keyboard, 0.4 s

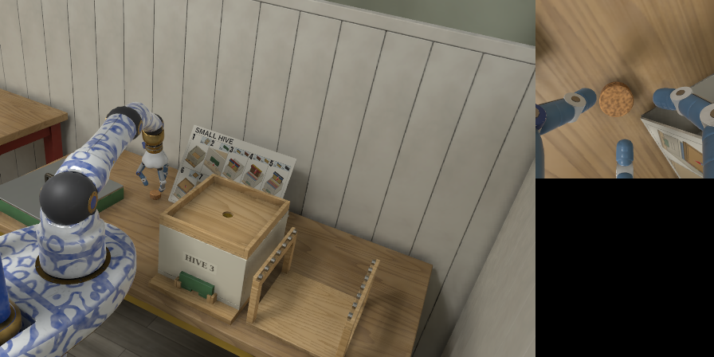R -286 927 1513, 5 99 13, 100 -6 8, 61, tips 0 -38 147, 33 19 147, -34 20 146. Base. Camera 1714, 7 49 87, 99 -14 0

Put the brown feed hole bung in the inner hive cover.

> a2 f29 s5 x4 thumb 0 1 0 index 1 0 0 middle -1 0 0
